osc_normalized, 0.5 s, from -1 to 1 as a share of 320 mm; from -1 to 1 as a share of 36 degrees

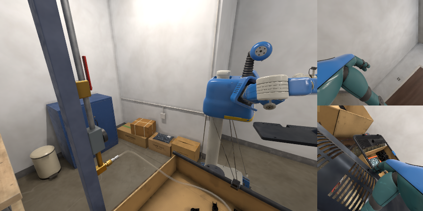R 390 -403 209, -5 13 -99, 12 -98 -14, 96, tips 15 -24 117, 21 111 121, 4 112 122. L 618 255 395, 95 -30 -3, -30 -95 -8, 96, tips 15 12 123, 21 -106 124, 4 -106 125. Base. Camera 0 -1200 552, -49 81 -33, 86 51 -3

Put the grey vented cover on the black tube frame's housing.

[0.000, 0.000, 0.000, 0.000, 0.000, 0.000, -1.00, 0.000, 0.000, 0.000, 0.000, 0.000, 0.000, 0.000, 0.000, 0.000, 0.000, 0.000, 0.000, 0.000, 0.000, 0.000, -1.00, 0.000, 0.000, 0.000, 0.000, 0.000, 0.000, 0.000, 0.000, 0.000, 0.429, 0.005, 0.002]
